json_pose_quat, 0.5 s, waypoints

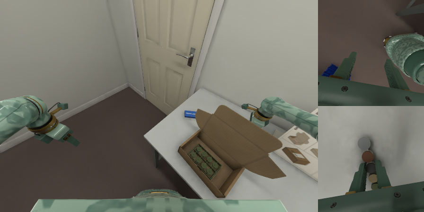R 466 -539 816, -1 0 -100, 81 -58 -1, 20. L 326 387 954, 0 0 -100, -34 -94 0, 60. Base. Head 0 49. Camera 135 0 1399, 66 0 -75, 0 -100 0
{"right": {"position": [0.466, -0.539, 0.816], "rotation": [0.004, -0.890, -0.456, 0.005], "gripper": 0.020}, "left": {"position": [0.326, 0.387, 0.954], "rotation": [0.001, -0.985, 0.175, -0.001], "gripper": 0.060}, "base": [0.000, 0.000, 0.000], "head": [0.002, 0.849]}

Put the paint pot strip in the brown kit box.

{"right": {"position": [0.430, -0.434, 0.971], "rotation": [0.002, -0.970, -0.242, 0.004], "gripper": 0.015}, "left": {"position": [0.326, 0.388, 0.954]}}
